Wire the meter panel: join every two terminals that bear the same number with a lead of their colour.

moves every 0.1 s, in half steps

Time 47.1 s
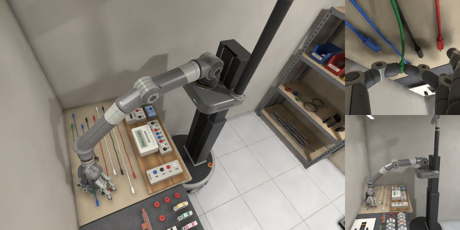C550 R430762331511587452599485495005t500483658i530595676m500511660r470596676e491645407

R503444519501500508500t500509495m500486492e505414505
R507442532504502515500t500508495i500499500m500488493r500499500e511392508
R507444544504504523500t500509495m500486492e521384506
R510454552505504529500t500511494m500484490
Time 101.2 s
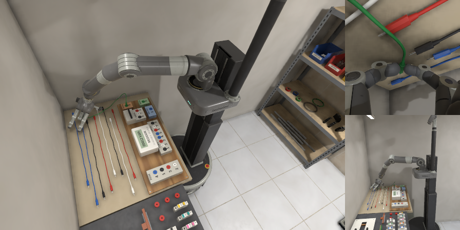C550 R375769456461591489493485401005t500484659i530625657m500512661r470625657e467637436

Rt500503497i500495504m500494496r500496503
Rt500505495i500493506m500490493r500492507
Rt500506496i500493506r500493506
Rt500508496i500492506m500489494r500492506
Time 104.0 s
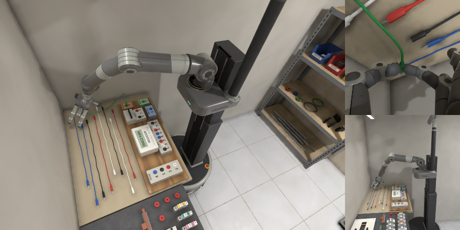C550 R375760456461591488493484402004t500484658i530596676m500511660r470595676e469628434

R539442523511514508500t500508495i500499500m500487493
R547450524514520512500t500509495m500486492
R548462526516524515500t500511493m500483490e534448455
R550472526514526514500t500513492m500481488r500499500e537472437
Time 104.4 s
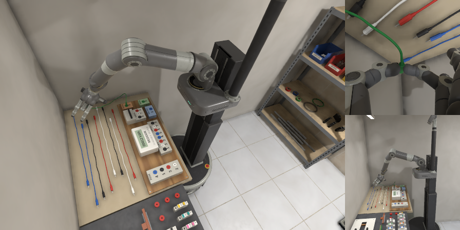C550 R385747462452588503480492402004t500484658i530595676m500511660r470596676e476614427

R550480526512526514500t500514491m500478486e541502413
R548482526512526514500t500516490m500476484e545526400
R544482526512526516500t500518488m500474482
R552484529509532520500
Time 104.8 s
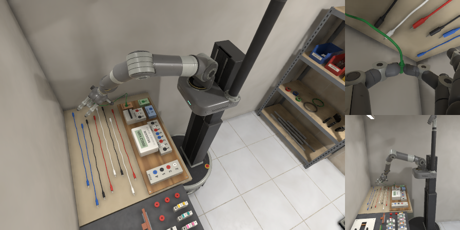C550 R395743468446582518464496407004t500484659i530595676m500511660r470595676e485617407

R561484534506540523500t500519488m500473481
R567484537503544529500
R570486540499546532500
R572488540494548536500
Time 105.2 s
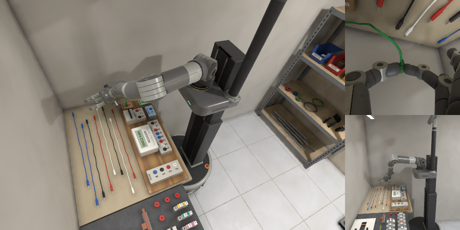C550 R410739477439569540435486425004t500484659i530595676m500512661r470595676e499629388

R571490538490548537500
R569494536485548540500
R567496535481548541500e555562458
R564496533477546543500
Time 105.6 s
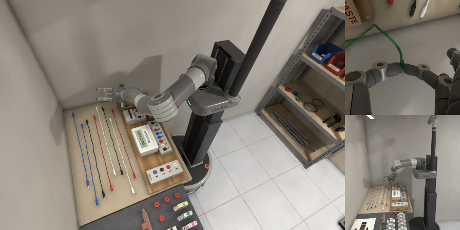C550 R426736486438556556421457456004t500485659i530595676m500512661r470595676e511643377

R562498530474544546500
R560500528470544548500
R559500526468544547500
R557500524466544549500
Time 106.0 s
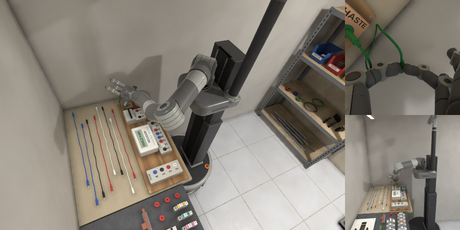C550 R438736491440548564432427491004t500485659i530595676m500512661r470595676e518648374

R553500521465542553500
R551502521463542553500
R550504518461542554500
R546504516460540556500
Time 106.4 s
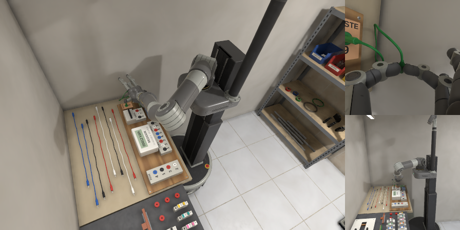C550 R450736496443543570471410532004t500485659i530595676m500512661r470595676e518647373

R545504511460540556500
R545506511460540556500e487484506
R539508508460540558500e485484508
R538508506458542560500
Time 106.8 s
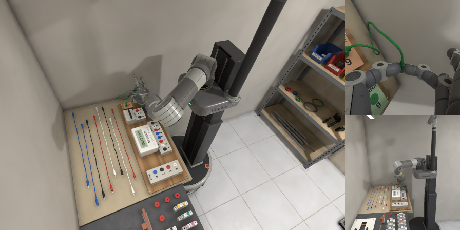C550 R461737499448541575531428561004t500485659i530595676m500512661r470595676e514643375

R536510504457542562500
R535514500459540562500
R533516497460540560500
R532522493465534551500
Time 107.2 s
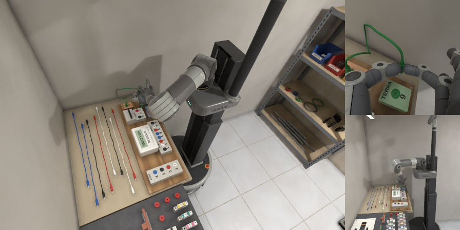C550 R468739499451541577572469562004t500485659i530595676m500512661r470595676e510640378

R532532491476524535500
R528536488487514518500
R520536487
R511526494
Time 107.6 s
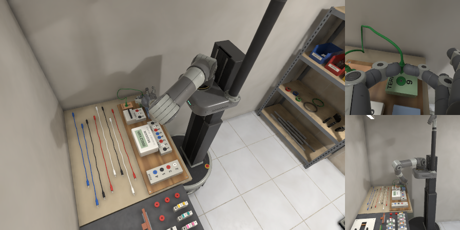C550 R475746497454542578585496552004t500485659i530595676m500512661r470595676e511644377

R502510498t500517488i500499501m500474482r500499501
Rt500514491i500496502m500479487r500496502
Rt500511494i500494502m500484491r500495502
Rt500510494i500497501m500485492r500498501
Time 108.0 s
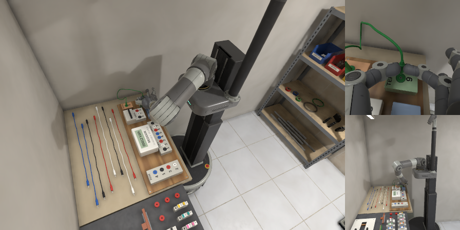C550 R476749497454543578585496552004t500485659i530592677m500512661r470592677e512645377

R502502498500502502500i500501500r500501500
R507508495501502506500i500503499m500485491r500502499
R507510495501502506500
R503508496
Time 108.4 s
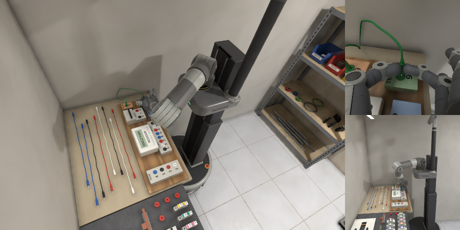C550 R477750496454541579586499551004t500485659i530593677m500512661r470592677e513648376

R500506500
R500506500i500501499r500502500
R500506500
R500506500
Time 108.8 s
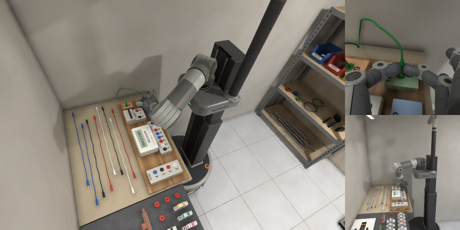C550 R477751496454541579586499551004t500485659i530593676m500512661r470595677e514649376

R500506500
R500504500
R500502500
R500502500
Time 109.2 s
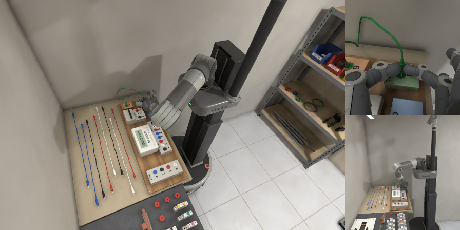C550 R477752496454541579586499551004t500485659i530594676m500512661r470595677e514650376

R500504500
Rt500511493i500501500m500482489
Rt500513492m500479487
R500504500t500512493i500499501m500481488
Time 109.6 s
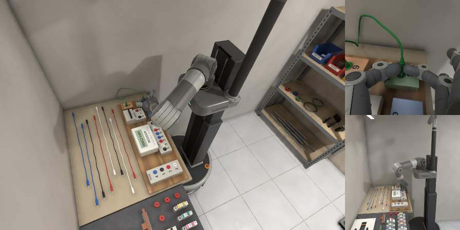C550 R477753496454541579586499551004t500485659i530595676m500512661r470595677e513650376

Rt500513492i500499501m500479487
R500506500t500515490m500477484
Rt500516489m500475482
R500504500t500515490m500477485
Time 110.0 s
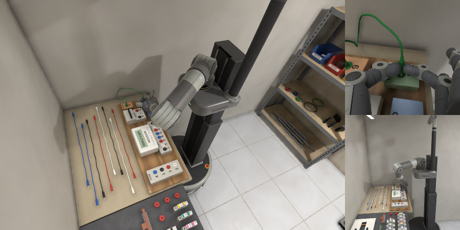C550 R477753496454541579586499551004t500484660i530594677m500511661r470595677e513651376

R500506500t500517489m500475483
Rt500518487m500473480
R500504500t500519486m500472479
Rm500472480
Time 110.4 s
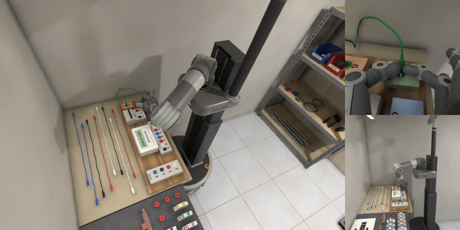C550 R477754496454541579586499551003t500484660i530594677m500511660r470595677e513652376

Rt500518487m500475483
Rt500520486m500473481
hold
hold
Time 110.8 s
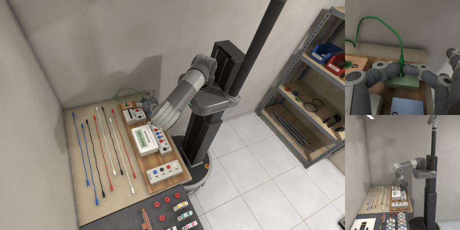C550 R477754496454541579586499551003t500484660i530594677m500510660r470595677e513652376

hold
R498502500
R498504500
hold
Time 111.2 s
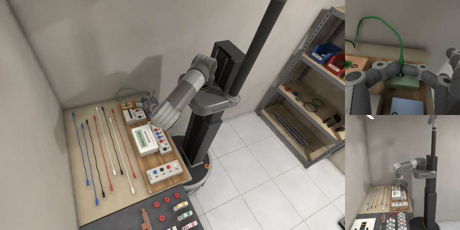C550 R477754496454541579586499551003t500484661i530594677m500509659r470595677e513652376

R498506498t500521484m500475483
hold
hold
R498508498
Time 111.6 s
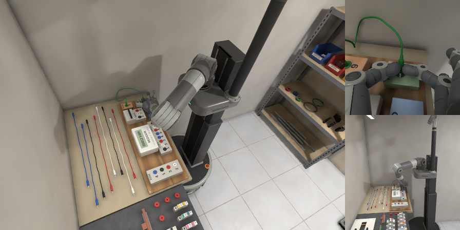C550 R477754496454541579586499551002t500484661i530594677m500509659r470595677e513652376

hold
R500504502t500517488m500478486
Ri500501500
R500502500
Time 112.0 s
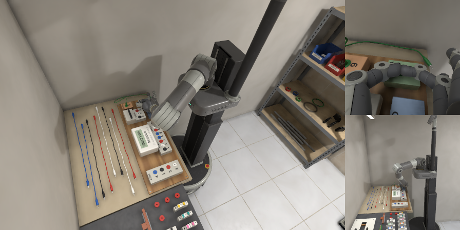C550 R477755496454541579586499551000t500488658i530595677m500505656r470595677e513653376

hold
R500500500
hold
Rt500515489i500498501m500480487r500498501
Rt500512492i500494502m500486492r500494502
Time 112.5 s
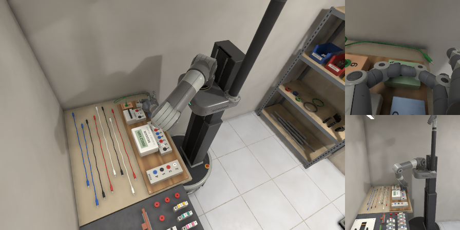C550 R477755496454541579586499551000t500488658i530595677m500505657r470595677e513653376

R500498502t500509493i500494502m500489494r500494503
R503492509498500500500t500503495i500505498m500497497r500505498
R505486519494500497500t500491500i500520490m500512502r500521488
R507484530485500491500t500484501i500530482m500522504r500524486e437454536
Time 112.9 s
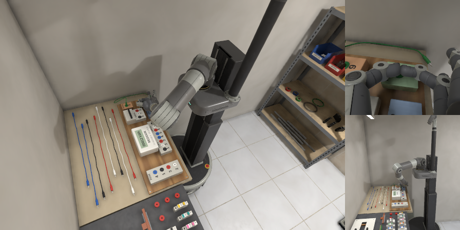C550 R477754498455543578586499551000t500485657i530599675m500507656r470598675e512651377

R510486538478502486500t500484502m500521504r500523484
R509492542474502486500t500490500i500515488r500515489e380416604
R511496544472502485500t500496499m500504500r500510492e380412626
R513498545470502483500e399414635
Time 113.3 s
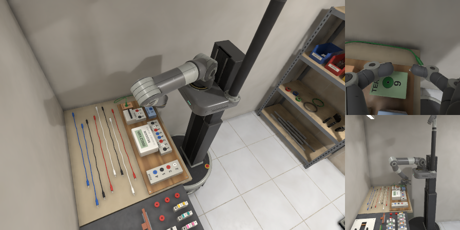C550 R479752505460558571587499550032t500472658i530622659m500526660r470621660e488634397

R513500543470502483500t500501500m500499500r500503498
R511504542470502483500
R509510544470502483500
R509514546470502483500
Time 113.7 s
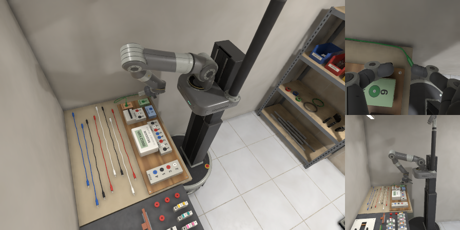C550 R483754516472579555588498548031t500472658i530624657m500526660r470625657e473618430

R510518540474502486500
R509522532478500488500t500501500m500499500e496460635
R505524519485500491500e501476608
R504522511e498498561
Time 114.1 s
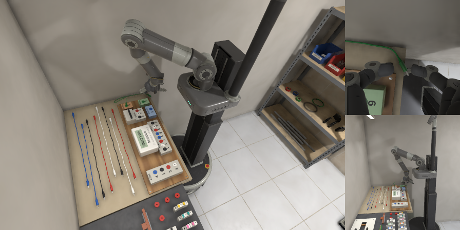C550 R484758522479588542588498547030t500472658i530624657m500525660r470625657e471609458

R502516502e498508526
Re499504508
hold
hold
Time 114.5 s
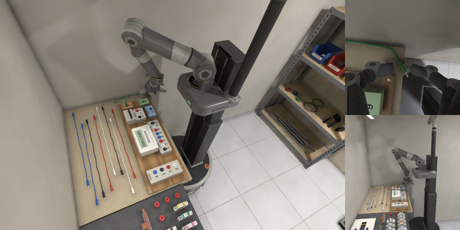C550 R485761523480589541588498547029t500473658i530624657m500525660r470625657e471610461

R500502500
R498514500e497510516
R498528500e493520529
R498532500498500500500e494522536
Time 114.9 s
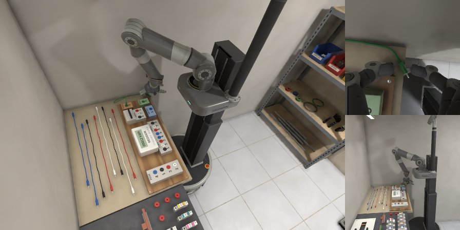C550 R484764523480589541588498547029t500473658i530624657m500525660r470625657e470613465

R500532500e495522534
R500524500e495520519
R500516498e496518510
R500510498
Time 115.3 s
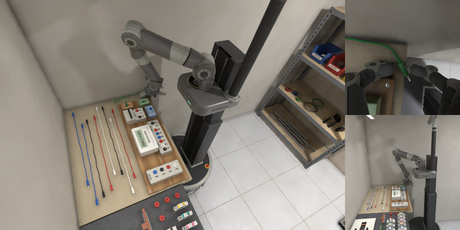C550 R484770523480589540588498547029t500473658i530624657m500525660r470625657e469617469

hold
hold
Rt500503500m500496500
Rt500504500
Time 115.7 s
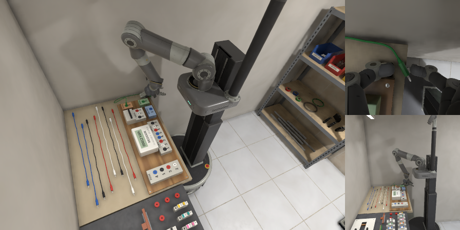C550 R484770523480589540588498547027t500473658i530624657m500524660r470625657e469617470

Rm500496500
Rt500503500m500496500
Rt500503500m500496500
Rt500503500m500496500
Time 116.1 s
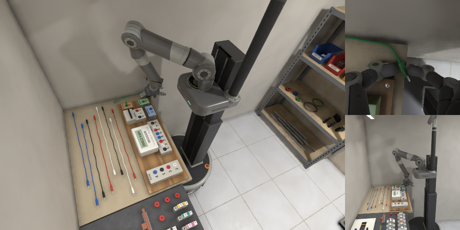C550 R484770523480589540588498547017t500478658i530624657m500518660r470625657e469617470

Rt500503500m500496500
Rt500504500m500496500
Rt500504500m500496500
Rt500499500m500496500
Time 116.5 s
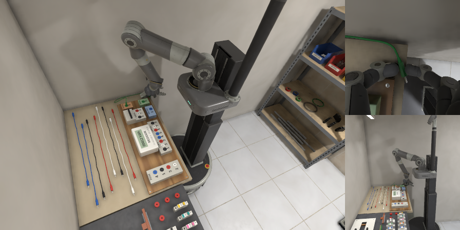C550 R484770523480589540588498547010t500481658i530624657m500514660r470625657e469617470

Rt500501499i500499501m500497498r500499501
Rt500504497i500493506m500493495r500495504
Rt500507496m500490494r500491507
Rt500505498i500492506m500493497r500492506
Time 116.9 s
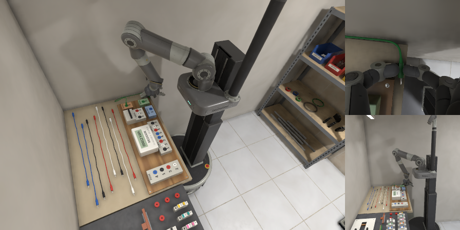C550 R484770523480589540588498547006t500482657i530618662m500511657r470618663e469617470

Rt500504499i500492506m500496499r500492506
Rt500503499i500492506m500497500r500492505
Ri500492505r500492505
Rt500503499i500492505m500496499r500492505
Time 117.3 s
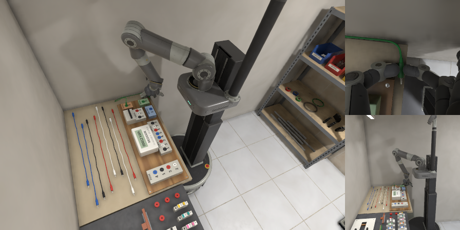C550 R484770523480589540588498547005t500482657i530610668m500511659r470609668e469617470

Rt500504499i500492505r500492505
Ri500492505m500494498r500492505
R500500500t500505498i500493504m500493497r500491504
R500496500t500506497m500491495
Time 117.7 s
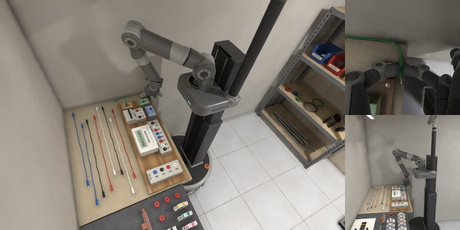C550 R484770523480589540588498547005t500483658i530600674m500511659r470599674e469617470

R500492502t500505497m500493496r500495502
R500486502t500503499i500498501m500495498
R500482500
R500480498t500503498
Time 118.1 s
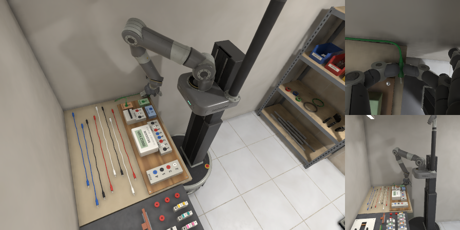C550 R484766523480589540588498547005t500483658i530598676m500511660r470595676e470614470

R500480498t500505498i500499500m500494497
R500488500
hold
Ri500498501
hold
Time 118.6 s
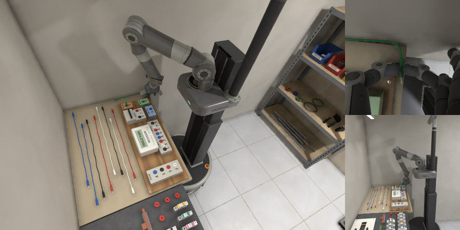C550 R484764523480589540588498547005t500483658i530596676m500511660r470595676e471611469

R500496500t500505497i500499500m500493496r500501500
R501486494t500508496i500502499m500489494r500502499
R504474487i500501499m500487493r500501500
R508468473t500509495
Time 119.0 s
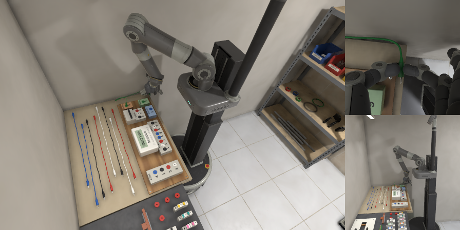C550 R485760521480589540588498547004t500483658i530596676m500511660r470596676e472608468

R508466461i500499500r500499501e513466458
R509468447m500487492e515468444
R512472437e516470438
R513478433498498500500t500510494m500485491e516474438
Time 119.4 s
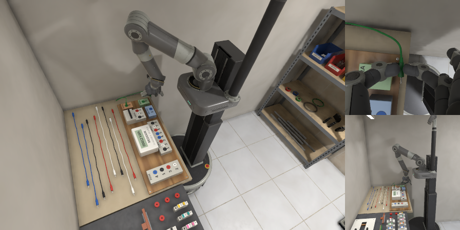C550 R487753508480589540588498547004t500483658i530595676m500511660r470595676e476600457

R509486445t500509495m500487492r500499500e513482447
R503496470500500498500e507492471
Re503498492
hold
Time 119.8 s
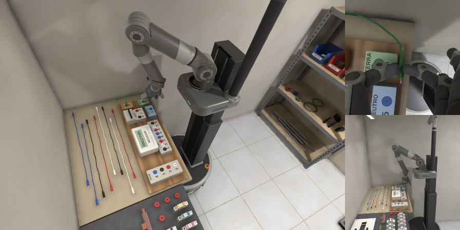C550 R488752502481590540588498548004t500483658i530595676m500511660r470594677e478598449

hold
Rt500507496m500490494
Rt500502499m500496498
Rt500499500m500501500
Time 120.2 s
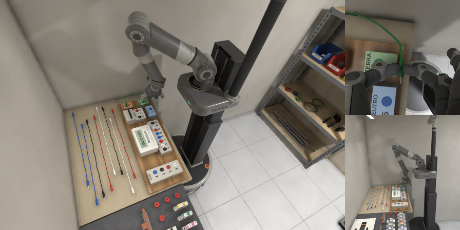C550 R488752503481590540588498548004t500483659i530595676m500511660r470594676e478598450

Rt500498500m500502500
Rt500496500m500504500
Rt500492500i500510495m500510500r500510495
Ri500516491m500510500r500517491
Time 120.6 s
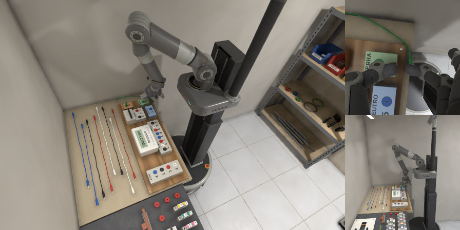C550 R488752503481590540588498548013t500479658i530597675m500515660r470596675e478598450

Ri500517490r500517490
Ri500515491r500516489
Ri500511492r500514490
Ri500510492r500510492
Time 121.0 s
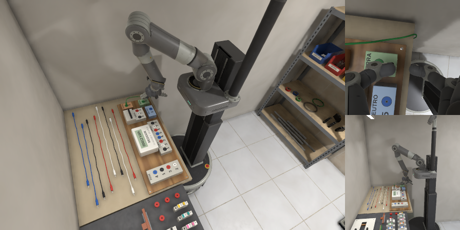C550 R488752503481590540588498548024t500475658i530618662m500522660r470621660e478598450

Rr500506495
hold
hold
Ri500501499r500505496
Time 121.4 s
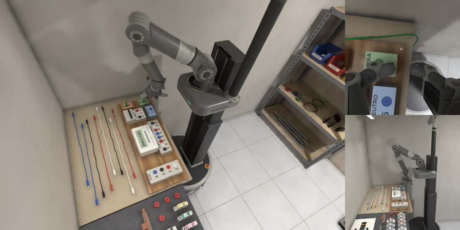C550 R488752503481590540588498548025t500474658i530624657m500523660r470622660e478598450

hold
Rr500502498
hold
hold
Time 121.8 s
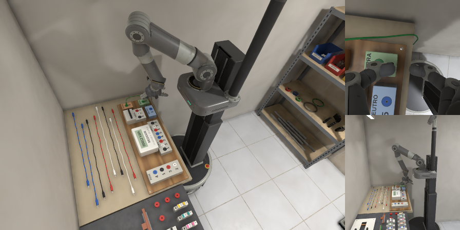C550 R488752503481590540588498548025t500474658i530624657m500523660r470625657e478598450

hold
hold
hold
hold
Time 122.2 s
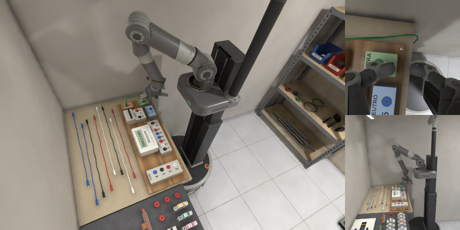C550 R488752503481590540588498548025t500474658i530624657m500523660r470625657e478598450

hold
hold
hold
hold
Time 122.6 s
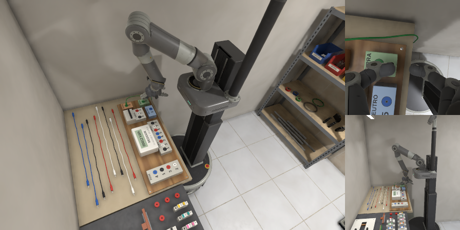C550 R488752503481590540588498548025t500474658i530624657m500523660r470625657e478598450

hold
hold
hold
hold
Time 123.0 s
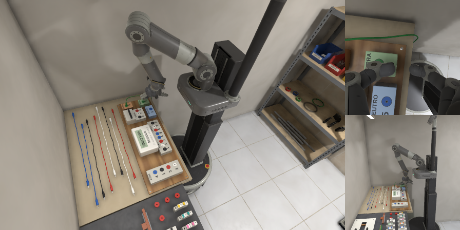C550 R488752503481590540588498548025t500474658i530624657m500523660r470625657e478598450

hold
hold
hold
hold
